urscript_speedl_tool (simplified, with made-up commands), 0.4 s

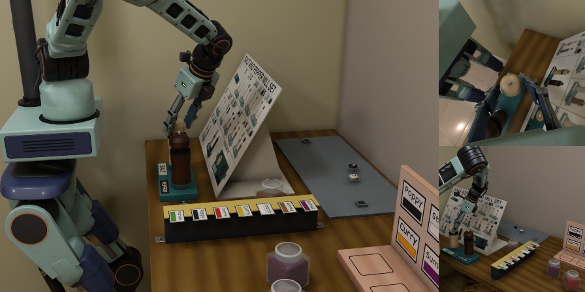R -115 448 1320, -36 87 33, 66 -1 75, 64. Base. Camera 599, 0 36 93, 100 1 0

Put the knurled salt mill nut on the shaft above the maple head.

speedl(in_tool([0.034, 0.006, -0.080, -0.02, -0.03, 0.04]), a=5)
rq_move(184)
set_base([0.000, 0.000, 0.000])
